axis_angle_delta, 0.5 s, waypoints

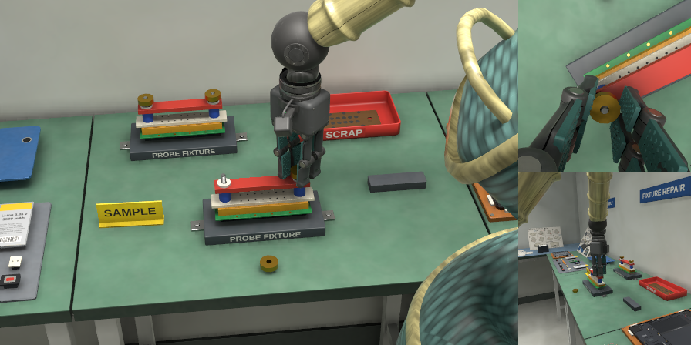R 647 -152 111, 0 1 -100, 96 26 0, 25. Camera -243 524 963, 66 -44 -61, -57 -82 -3

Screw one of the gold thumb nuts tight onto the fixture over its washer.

position: 0.0 -0.1 0.0; rotation: 0.00 0.01 -1.00 21.1; gripper: 1.6
